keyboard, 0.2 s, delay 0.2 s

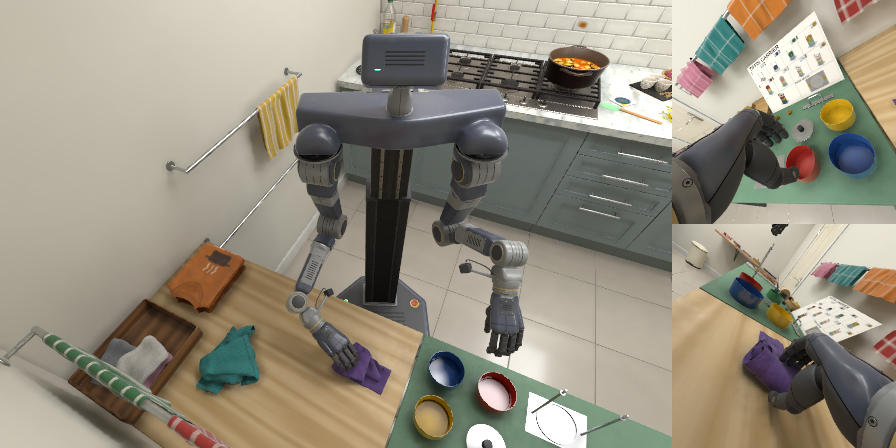R -27 1090 401, 31 91 -28, 67 -42 -61, 50, tips 15 14 124, 21 79 126, 4 79 126, -12 79 121, -28 81 109. L 356 896 365, -3 98 -18, 15 18 97, 47, tips 15 -16 125, 21 -78 125, 4 -78 125, -13 -78 122, -28 -80 109. Base. Camera 1899, -4 75 66, 100 6 0

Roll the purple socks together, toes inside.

R> d1 s1 x13 index 0 -2 0 middle 0 -1 0 little 0 -1 0 L> x1
